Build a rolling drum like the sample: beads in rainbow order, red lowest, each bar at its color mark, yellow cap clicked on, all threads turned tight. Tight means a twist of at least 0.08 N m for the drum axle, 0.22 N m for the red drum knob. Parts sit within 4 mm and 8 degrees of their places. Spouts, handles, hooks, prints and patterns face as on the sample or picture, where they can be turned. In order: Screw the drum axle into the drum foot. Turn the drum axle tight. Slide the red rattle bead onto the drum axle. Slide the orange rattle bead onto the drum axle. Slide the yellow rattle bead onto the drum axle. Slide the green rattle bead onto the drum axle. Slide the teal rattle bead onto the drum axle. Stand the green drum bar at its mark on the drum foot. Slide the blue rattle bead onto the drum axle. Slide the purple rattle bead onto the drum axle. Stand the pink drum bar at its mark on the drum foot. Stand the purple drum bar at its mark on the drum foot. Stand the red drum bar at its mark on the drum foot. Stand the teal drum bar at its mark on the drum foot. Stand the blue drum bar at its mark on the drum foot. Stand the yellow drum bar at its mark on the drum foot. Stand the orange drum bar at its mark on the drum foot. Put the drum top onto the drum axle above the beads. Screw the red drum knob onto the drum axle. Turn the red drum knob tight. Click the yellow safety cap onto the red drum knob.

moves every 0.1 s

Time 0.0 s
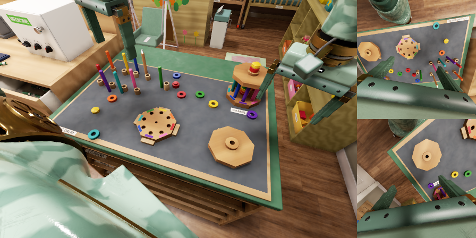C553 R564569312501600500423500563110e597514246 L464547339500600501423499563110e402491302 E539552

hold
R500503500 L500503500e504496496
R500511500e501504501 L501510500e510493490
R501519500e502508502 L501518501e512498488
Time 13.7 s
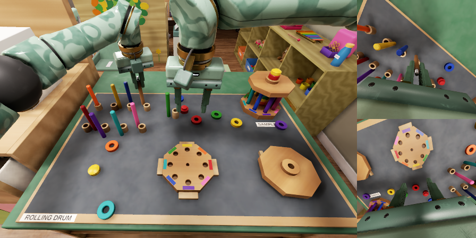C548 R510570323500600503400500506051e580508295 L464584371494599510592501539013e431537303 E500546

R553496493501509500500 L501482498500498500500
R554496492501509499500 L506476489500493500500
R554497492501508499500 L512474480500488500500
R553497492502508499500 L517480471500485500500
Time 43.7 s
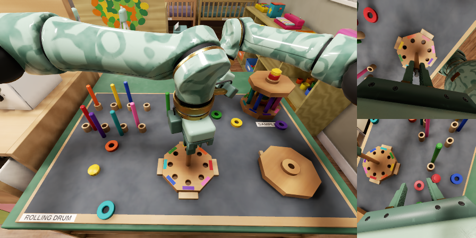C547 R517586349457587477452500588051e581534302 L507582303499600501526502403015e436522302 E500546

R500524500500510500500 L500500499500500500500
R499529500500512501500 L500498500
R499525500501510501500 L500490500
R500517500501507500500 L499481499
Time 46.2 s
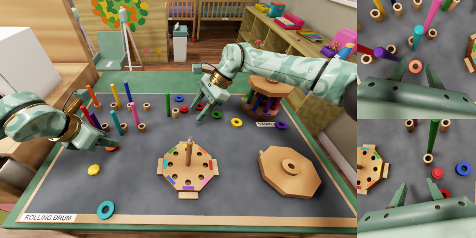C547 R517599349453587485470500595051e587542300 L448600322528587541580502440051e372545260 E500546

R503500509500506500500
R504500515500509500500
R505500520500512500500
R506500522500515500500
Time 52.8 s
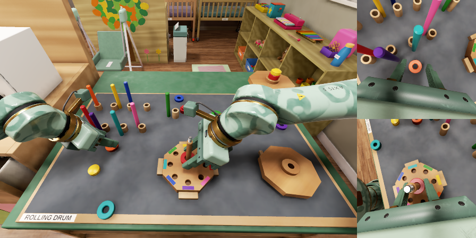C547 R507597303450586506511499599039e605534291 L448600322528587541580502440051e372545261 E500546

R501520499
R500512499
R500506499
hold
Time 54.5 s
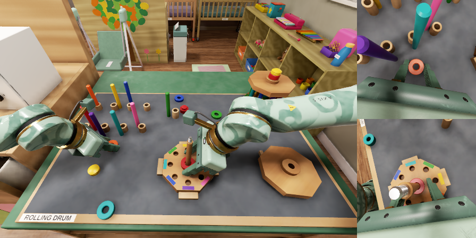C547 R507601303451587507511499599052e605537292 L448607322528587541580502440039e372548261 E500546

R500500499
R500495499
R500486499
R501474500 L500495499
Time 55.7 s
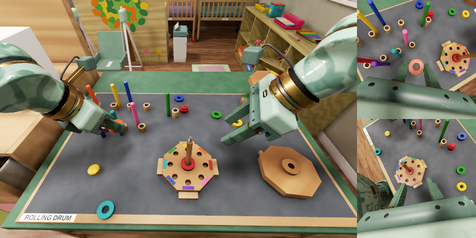C547 R531569306453586518533499594052e623524273 L463576317530587540577502436039e377536270 E500546

R549505521500517500500 L547479486500505500500
R543506530500518500500 L549483485500505499500
R534506540500518499500e506504492 L549486484500505499500
R524507548500517499500e496499507 L548488485500505500500
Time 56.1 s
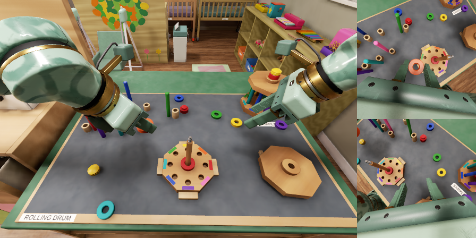C547 R548571321459586529557499582052e630527263 L485569311533587537572502431039e392530286 E500546

R516507552500516499500e490499517 L547489486500505500500
R511513549500517499500e487500521 L545490486500504499500
R508521542501518500500e487503520 L542493486500504499500
R506528534501518500500 L534498489500504499500
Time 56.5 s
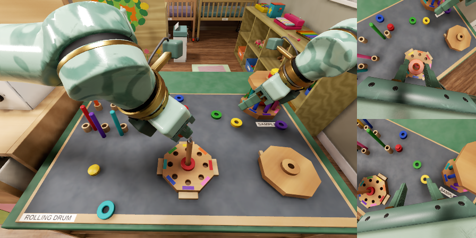C547 R553578341467587538576500565052e626528271 L504566305535587535568502426039e412525297 E500546

R505534525501517499500 L522503493
R503536517501516499500 L511505496500501500500
R502536510501514500500 L503503498500501500500
R502532505500512500500
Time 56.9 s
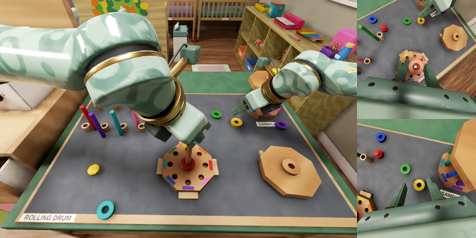C547 R554594347477587544588499547052e622533276 L509567304536587534566502425039e418525299 E500546

R501526502500509500500
R500516500501505500500
R500507499501502500500
hold
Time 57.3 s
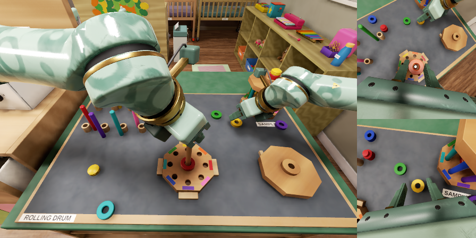C547 R555599347480586546591499541052e621537278 L509567304536587534566502425039e418525299 E500546

hold
hold
L500504500
L500509499
L500511499
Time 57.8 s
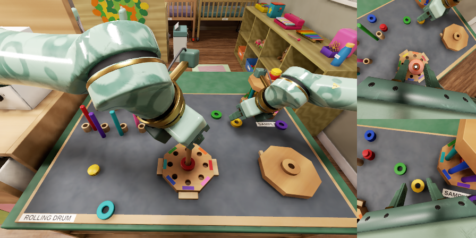C547 R555599347480586546591499541052e621537278 L509569304536587534566502425039e418527299 E500546

L500512499
L500514499
L500517500
L500523500
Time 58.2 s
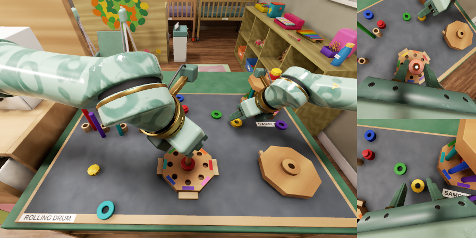C547 R555599347480586546591499541052e621537278 L509576304536587534566502425039e418531300 E500546

L500528499
L500531499
L500531499
L500529499
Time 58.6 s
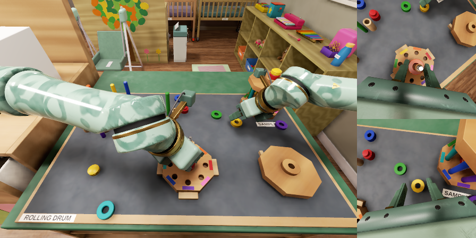C547 R555599347480586546591499541052e621537278 L509590304536587534566502425039e418539300 E500546

L500525499
L500518500
L499511500
L499505499
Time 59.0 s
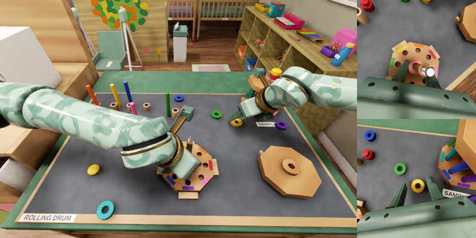C548 R555599347480586546591499541052e621537278 L509598304536587534566502425039e418545300 E500546

hold
hold
hold
R500508500
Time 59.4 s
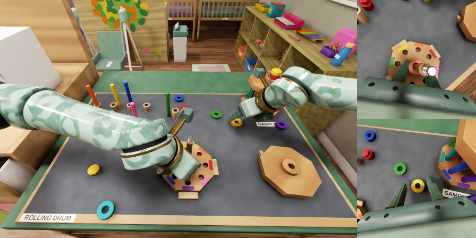C547 R555600348480586547591499541052e621537278 L509599304536587534566502425039e418545300 E500546

R499517499
R500518499
R500513500
R500506499
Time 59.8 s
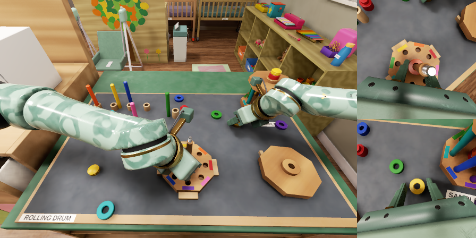C547 R554607348480586546591499541052e620540278 L509599304536587534566502425039e418545300 E500546

hold
hold
hold
R500500500499500500460 L500500500500500500512
R500500500499500500460
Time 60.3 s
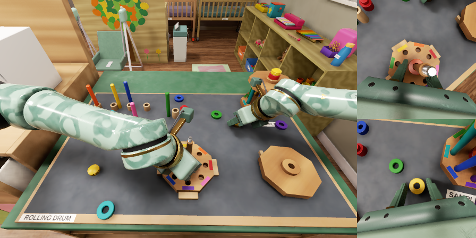C547 R554607347480587546591500541037e620540278 L509599304536587534566502425051e418545300 E500546

R500499499500500500460
R500499499500500500490
R500499500500500500490 L500494499
R500500500500500500490 L500486499500501500500e498488500
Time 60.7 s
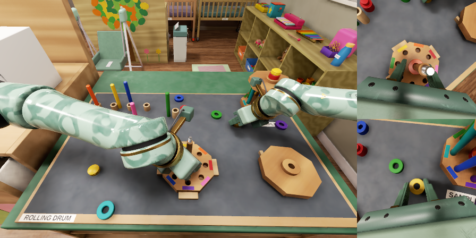C548 R554607348480587546591500541036e620540278 L509597304536587534566502425051e419545300 E500546

R500495499 L499476499501506499500e494483498
R500485499 L498467497501511499500
R498473498 L495464495501515499500
R495460496e500478498 L492468493501517498500
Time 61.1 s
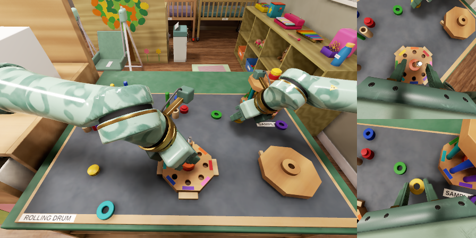C548 R554599347480587546591500541036e621538278 L507583302543586528551502414051e413537299 E500546

R490454491 L487474490501518498500
R484453485 L482481488501518498500
R477459478 L477489487500518498500
R471465473 L474496485500518498500
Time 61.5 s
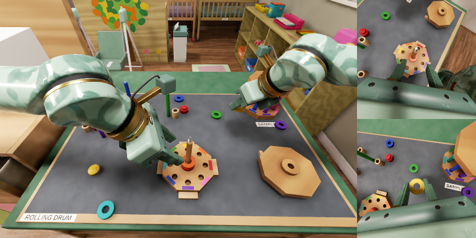C548 R546580340480586546591500541036e620528278 L499577297552584515526502403051e400535292 E500546

R467472469 L470502482500517498500
R464479466500500500500 L467507480500517498500
R462484465 L464511480500518499500
R461486464500500500500e474479517 L463513480500518499500
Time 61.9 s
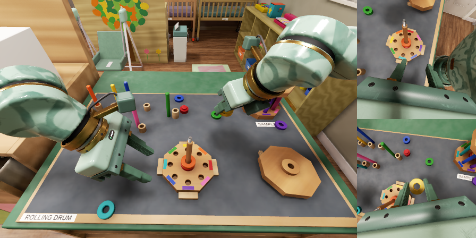C547 R530571325480586546592499540036e613520282 L484580289556583501499502400051e384539278 E500546

R462488465 L463514479499518498500
R464489465 L464514479499518498500
R465491467 L465516480500518499500
R467493469 L467519481499518499500
